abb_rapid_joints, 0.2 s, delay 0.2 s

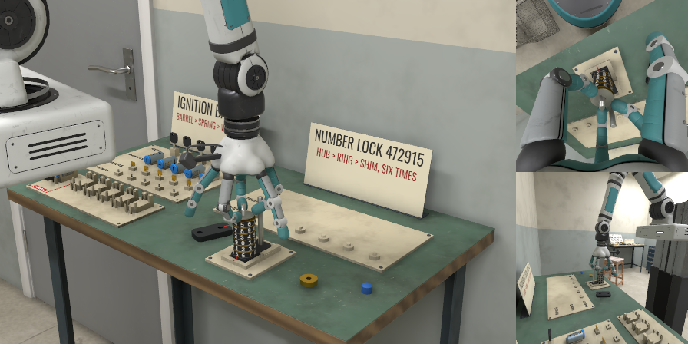R joints -2 40 126 0 14 -19, 455 17 83, 0 0 -100, 93 37 0, 29, tips 0 -23 132, 93 -30 143, 14 18 133, -13 18 132, -94 -31 143. Torso joints 869. Base. Camera -225 -894 593, 58 74 -35, 78 -62 -1
MoveAbsJ [-2.4,39.7,125.8,-0.1,14.4,-19.2], vmax, fine, tool0;
g_MoveTo 29.1;
Set_thumb [0.0,-23.4,132.1];
Set_index [93.2,-30.3,143.1];
Set_middle [13.5,17.9,132.8];
Set_ring [-13.0,17.6,132.3];
Set_little [-93.8,-30.8,142.7];
Set_torso [869.0];
Set_base [0.0,0.0,0.0];

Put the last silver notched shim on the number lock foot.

MoveAbsJ [-2.4,40.0,125.7,-0.1,14.1,-19.2], vmax, fine, tool0;
g_MoveTo 24.1;
Set_thumb [0.0,-21.5,130.1];
Set_index [92.9,-30.3,143.2];
Set_middle [12.5,13.9,129.8];
Set_ring [-12.2,16.2,131.6];
Set_little [-93.7,-30.8,142.8];
